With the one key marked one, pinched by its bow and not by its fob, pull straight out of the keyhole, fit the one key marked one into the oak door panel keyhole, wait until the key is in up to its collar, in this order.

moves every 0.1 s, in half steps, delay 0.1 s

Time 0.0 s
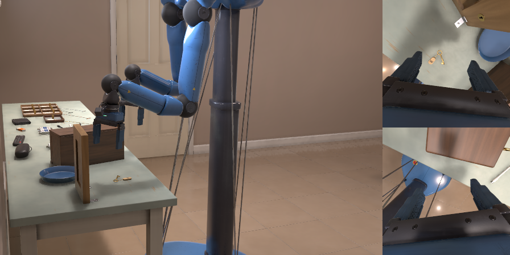C512 R433612775496600496413498550094e490577830 L425612675493600497411495545094e497578710

hold
B499497502
B496489508
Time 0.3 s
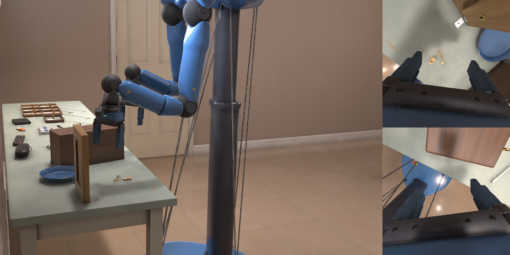C512 R433612775496600496413498550094e490577830 L425612675493600497411495545094e497578710

B492478515
B489469521
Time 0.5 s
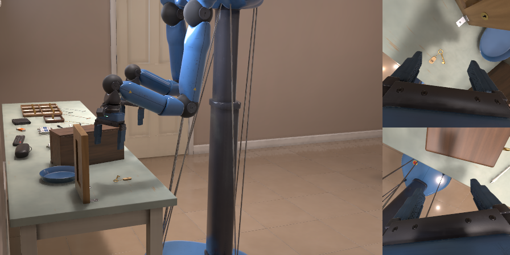C512 R434612776496600497413498549094e490577832 L426613676493600498410495544094e498578712

B487462526
B486460528
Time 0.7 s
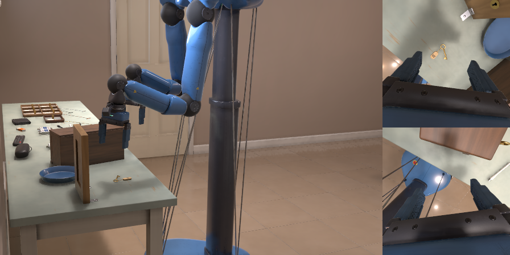C512 R434612781496600496411498545094e489577839 L431613681493600498409495540094e501578719

B486461527
B488465524
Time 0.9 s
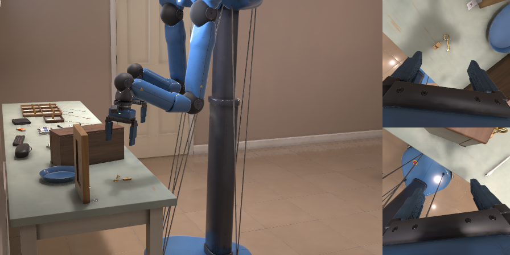C512 R435612789496600495409499541094e486577847 L436612689493600497407495536094e504578728

B491471520
B494481514
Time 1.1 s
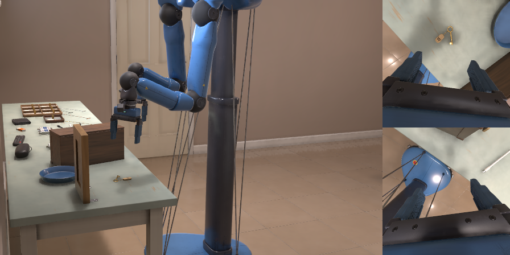C512 R435612794496600495408499538094e484577855 L439612694493600496406495533094e506578737

hold
hold
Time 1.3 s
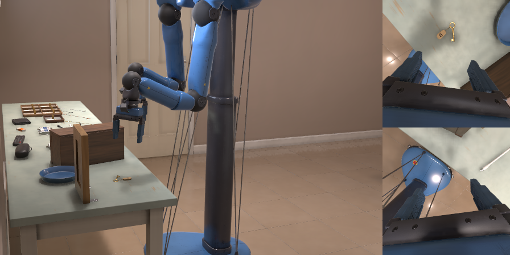C512 R434612796497600495407499537094e483577859 L441612696493600496405495531094e507578741

hold
hold
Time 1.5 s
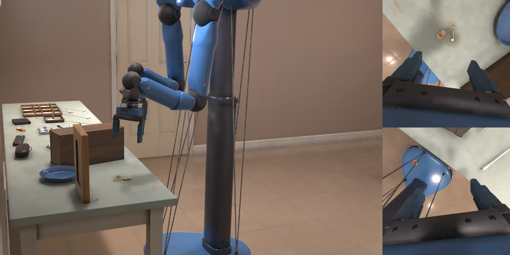C512 R434612796497600495407499537094e483577859 L441612696493600496405495531094e507578741

hold
hold
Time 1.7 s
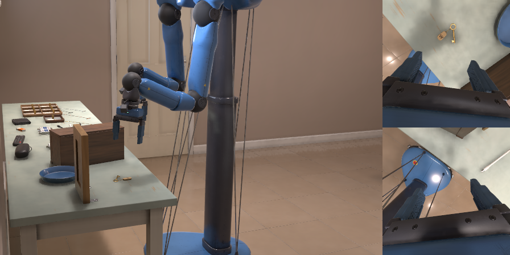C512 R435612795497600496407498537094e483577859 L441612695493600497405495531094e507578741

R478500513497496498460
R455502520495490497460
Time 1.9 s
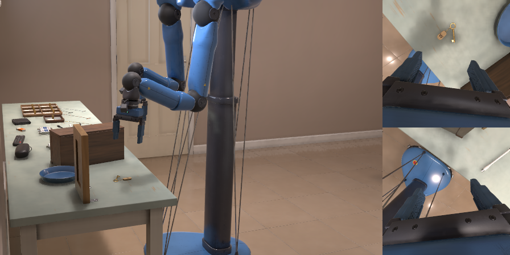C512 R434612796497600495407499536094e483577859 L441612695493600496405495531094e507578741

R432504520491484495460
R415506517487478490500
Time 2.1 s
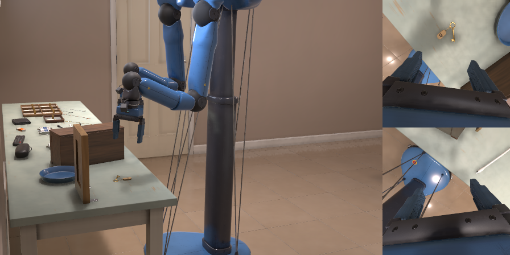C512 R428612799499600492405502532086e483578857 L441612696493600496405495531094e507578741

R402508511483472490460
R394508501478466489462
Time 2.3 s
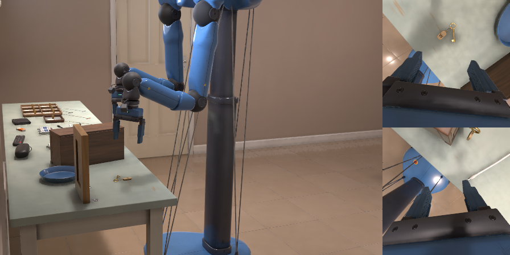C512 R418613800504599487403507522057e481578852 L441612695493600496405495531094e507578741

R392508489472460488500
R395508476468458490500
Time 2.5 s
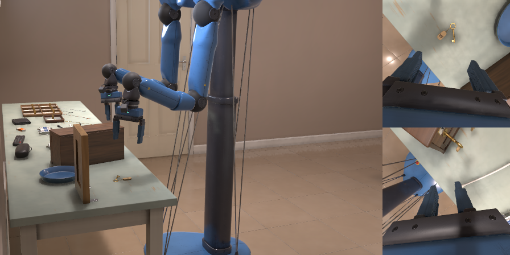C512 R406614800512597478401513507028e472579846 L441612695493600496405495531094e507578741

R401508463465458493500
R406506450462456493500
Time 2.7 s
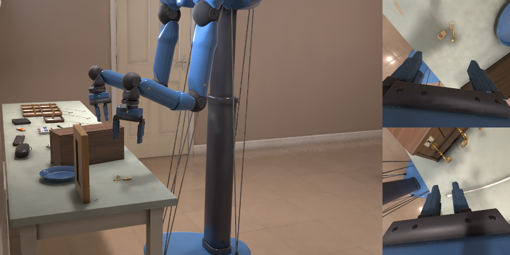C512 R394615797520593468402517489026e460578842 L441612695493600496405495531094e507578741

R415504444460458497500
R423504442461462500500
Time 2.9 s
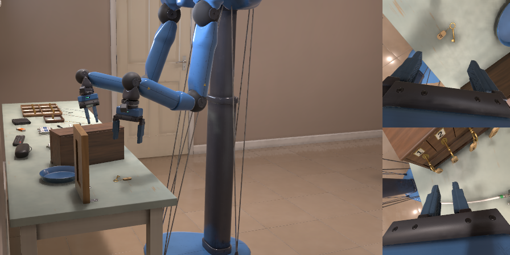C512 R384616791528586459406516470026e447575838 L441612695493600496405495531094e507578741

R435504442462468501500
R445504444467472501500
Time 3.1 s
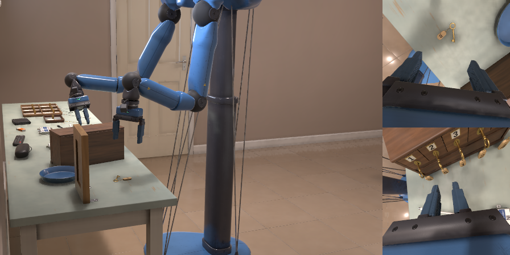C512 R376617785535579450412511455026e435570836 L441612695493600496405495531094e507578741

R455504447471478501500
R467502454480486502500
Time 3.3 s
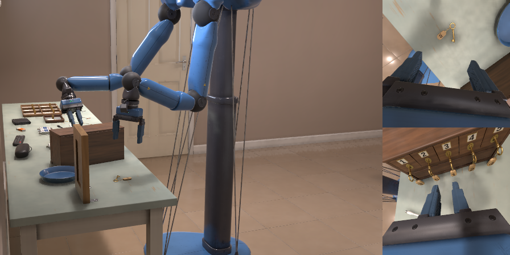C512 R371617780540574446415506447026e425564833 L441612695493600496405495531094e507578741

R480502467491494504500
R493502481496498502500
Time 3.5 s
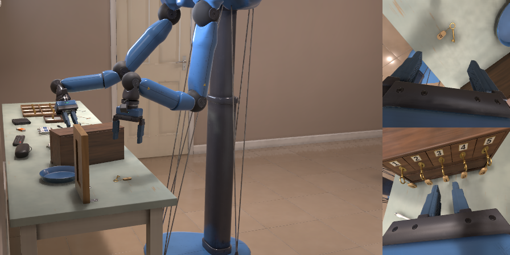C512 R366617775543569442419501441026e417558830 L440612695493600496405495531094e507578741

R500500493
hold
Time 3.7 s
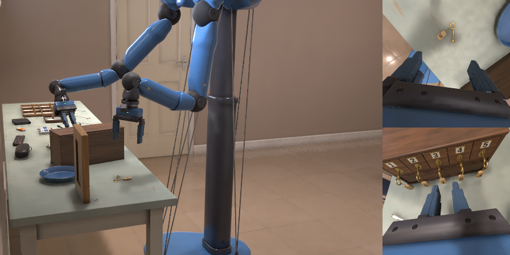C512 R366618773543569442419500441026e415556829 L441612695493600496405495531094e507578741

hold
hold
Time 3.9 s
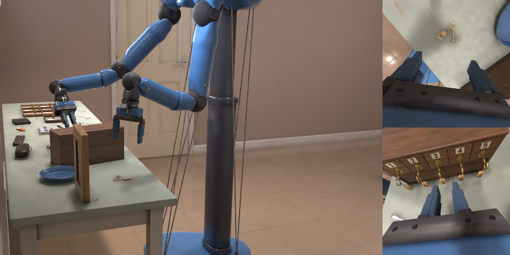C512 R366618773543569442419500441026e415555829 L441612695493600496405495531094e507578741

hold
hold
R501500498
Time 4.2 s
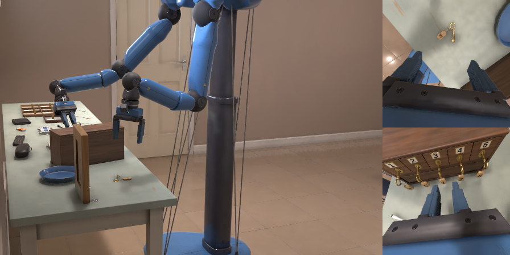C512 R366618773542569442419500441026e415556829 L441612695493600496405495531094e507578741

hold
hold
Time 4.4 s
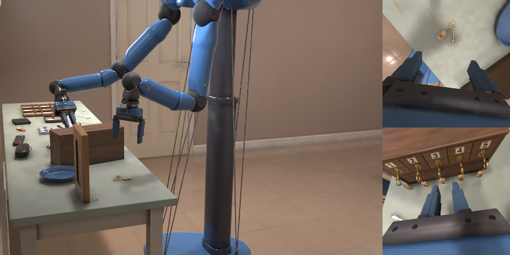C512 R366618773542569442419500441026e415556829 L441612695493600496405495531094e507578741

R513508498
R525518497500498500500
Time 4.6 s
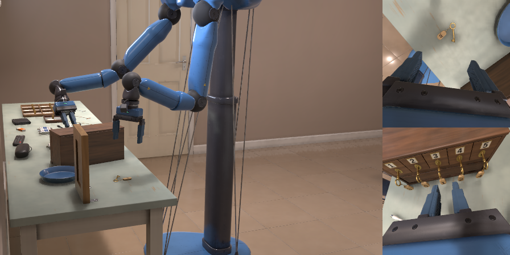C512 R366618773542569442419500441026e415556829 L441612695493600496405495531094e507578741

R530528490
R528532484
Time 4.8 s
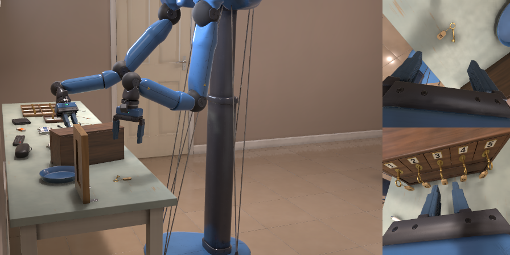C512 R369620772543569442420500440026e417558829 L441612695493600496405495531094e507578741

R527524479
R522510476
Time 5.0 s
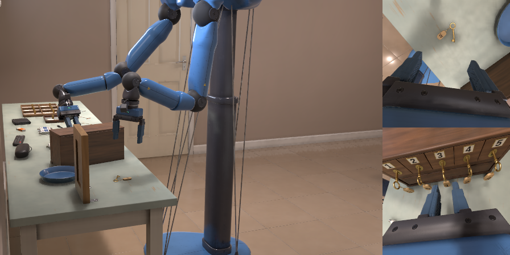C512 R372623770543569442420500440026e419559828 L441612695493600496405495531094e507578741

R519504476
R516500477
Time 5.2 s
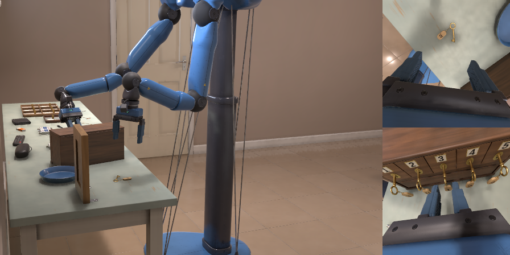C512 R374625768543569442420500440026e421560827 L441612695493600496405495531094e507578741

R510498487
hold
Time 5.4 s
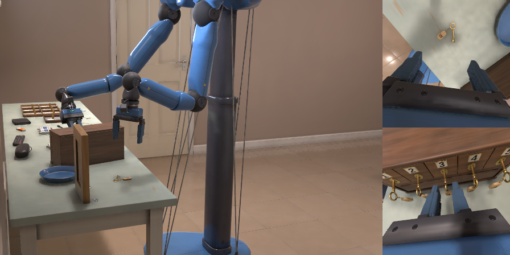C512 R376625765543569442420500440026e422561827 L441612695493600496405495531094e507578741

R500500500
R500500500500500500474
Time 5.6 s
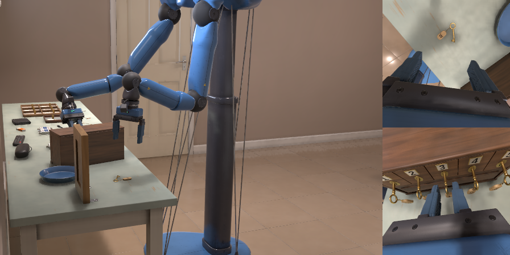C512 R376625765543569442420500440026e422561827 L441612695493600496405495531094e507578741

hold
hold
hold
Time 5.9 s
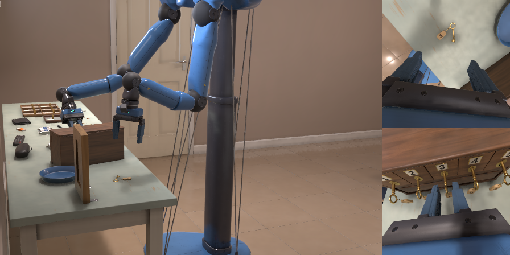C512 R376625765543569442420500440024e422561826 L441612695493600496405495531094e507578741

hold
hold
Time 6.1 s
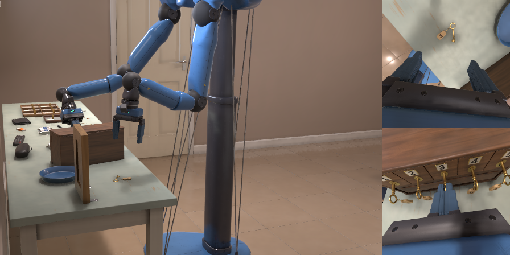C512 R376625765543569442420500440003e422561826 L441612695493600496405495531094e507578741

hold
hold
R494500510
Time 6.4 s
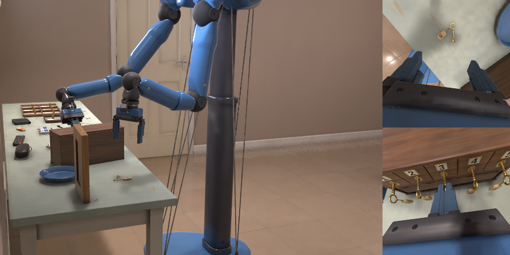C512 R376625765543569442420500440003e422561827 L441612695493600496405495531094e507578741

R485500521
R481500528
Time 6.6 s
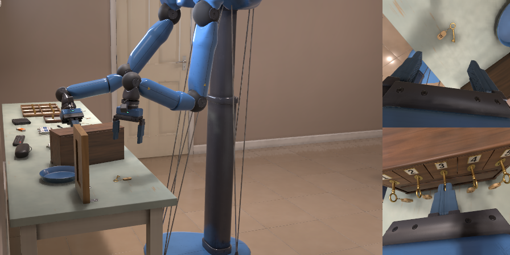C512 R375625766543569442420500440003e422561827 L441612695493600496405495531094e507578741

R478498529
R476490532500512500500
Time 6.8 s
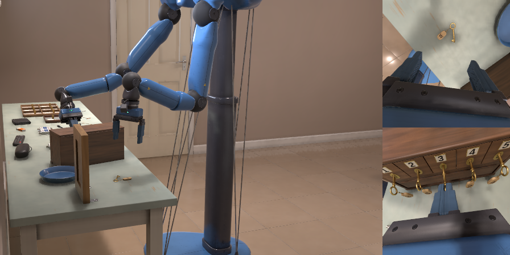C512 R373625769543569442420500440003e420560828 L441612695493600496405495531094e507578741

R475480538500528500500
R478466545500540500500
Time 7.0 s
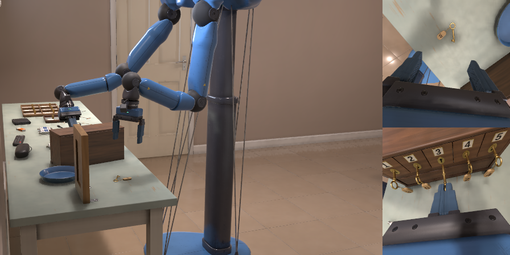C512 R370624773539569439416500446003e420560830 L440612695493600496405495531094e507578741

R482452550500546500500
R484446553498548499500
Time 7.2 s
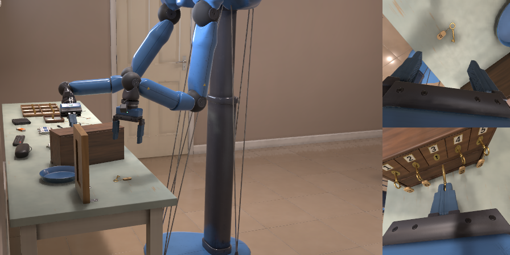C512 R367619778528570434408500461003e426565834 L440612695493600496405495531094e507578741

R484444553498550499500
R485446556498550499500
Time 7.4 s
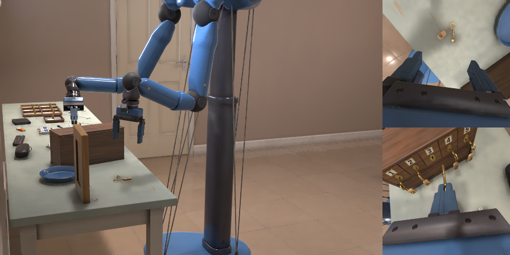C512 R366613785515569429402500479003e434570839 L441612695493600496405495531094e507578741

R486448557499550502500
R487452560499550502500
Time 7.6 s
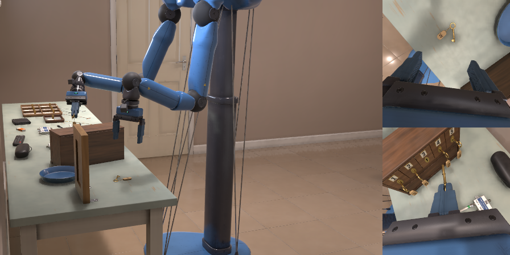C512 R364607791501569428400500498003e441573842 L441612695493600496405495531094e507578741

R488454563498550499500
R487458564498550499500
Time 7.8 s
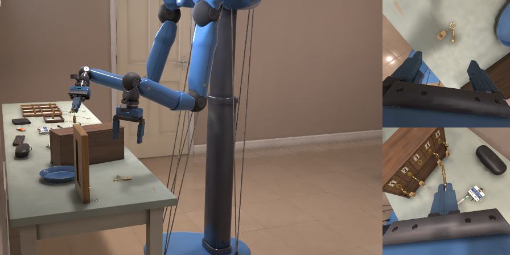C512 R363602798487569429402499518003e448575844 L441612695493600496405495531094e507578741

R487462564500550500500
R487466567500550500500
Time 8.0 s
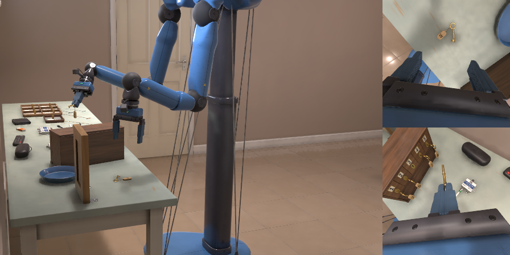C512 R362597805474569432407500536003e453577846 L441612695493600496405495531094e507578741

R490470571500548500500
R489472573500550500500
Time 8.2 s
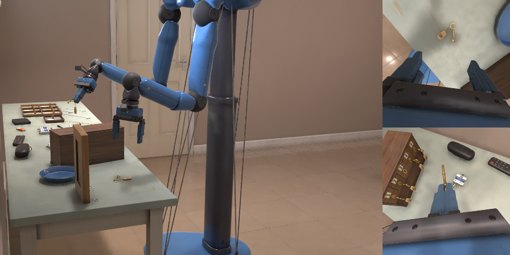C512 R361594813461569438416500553003e458578847 L441612695493600496405495531094e507578741

R489476573500550500500
R488482574500550500500
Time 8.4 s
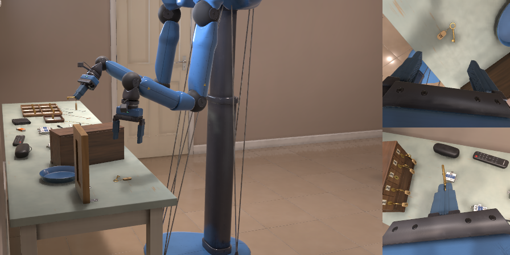C512 R360591821450568447427500569003e463578847 L441612695493600496405495531094e507578741

R486488573500548500500
R485492563501542503500
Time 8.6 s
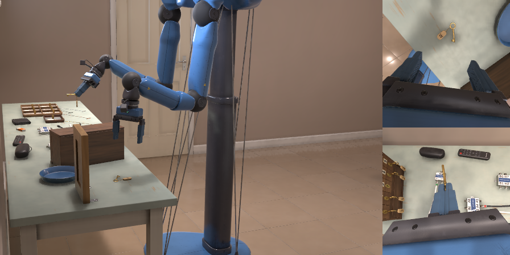C512 R358589830441568457442501581003e466579847 L441612695493600496405495531094e507578741

R485498552501536503500
R481502535500524500500
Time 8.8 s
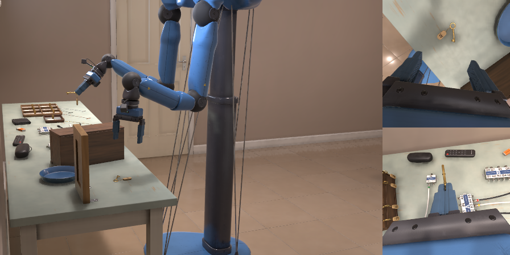C512 R357588836434568467455500589003e468579847 L441612695493600496405495531094e507578741

R478504517501512498500
R484502507
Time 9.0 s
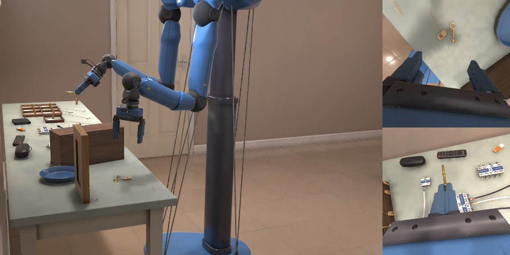C512 R355589840432568472462500592003e468579847 L441612695493600496405495531094e507578741

hold
hold
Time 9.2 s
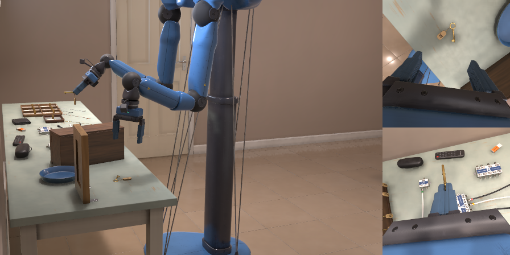C512 R353589840432568473463500593003e466579847 L441612695493600496405495531094e507578741

hold
hold
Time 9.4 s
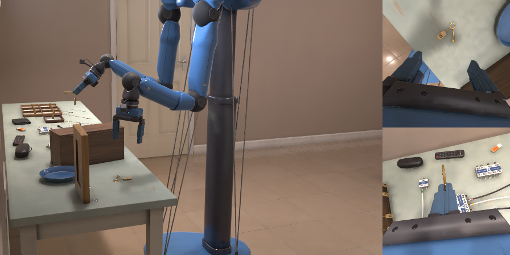C512 R353589840432568473463500593003e466579847 L441612695493600496405495531094e507578741

hold
B500501500
B500504500
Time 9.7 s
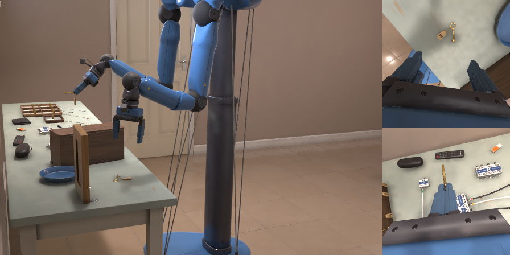C512 R353589840432568473463500593003e466579847 L441612695493600496405495531094e507578741

B500508500
B499513500
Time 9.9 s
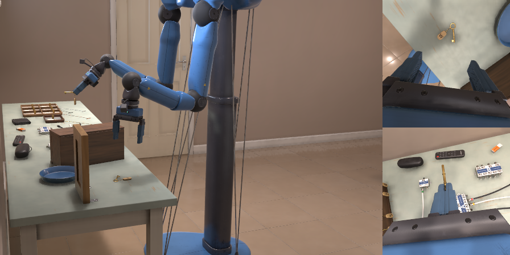C512 R353589840432568473463500593003e467579846 L441612695493600496405495531094e508578741

B499517500
B499521500
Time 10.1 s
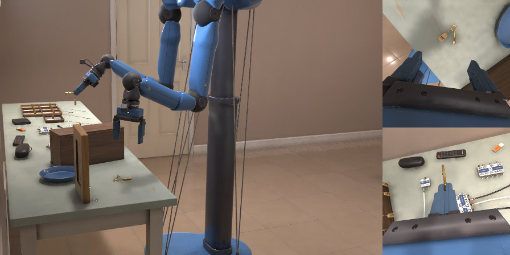C512 R354589838433568472463500593003e468579844 L442612693493600496405495531094e509578738

B499524500
R501500498 B499528500
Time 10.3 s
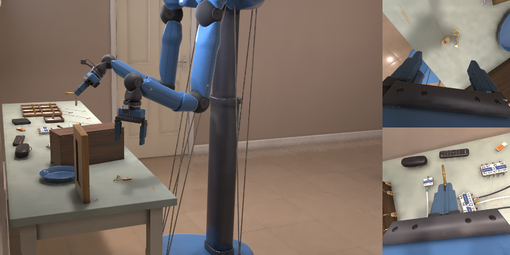C512 R357589833432568473462500593003e470579840 L444612688493600496405495531094e511578734

B499532500
B498536500
